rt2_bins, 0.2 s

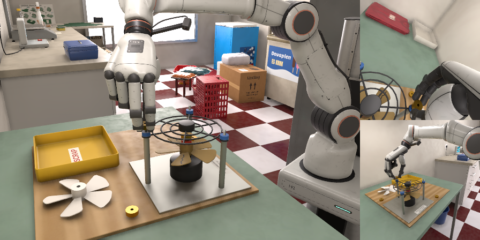R 646 -221 1001, 0 0 -100, 72 69 0, 17, tips 22 48 176, 34 86 177, 9 86 178, -14 61 80, -31 60 72. Base. Camera 1065 313 1272, -65 -66 -37, -71 70 0

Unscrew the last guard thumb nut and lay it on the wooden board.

0 129 128 131 128 128 128 251 128 128 128 128 128 128 128 128 128 128 128 128 128 128 128 128 128 128
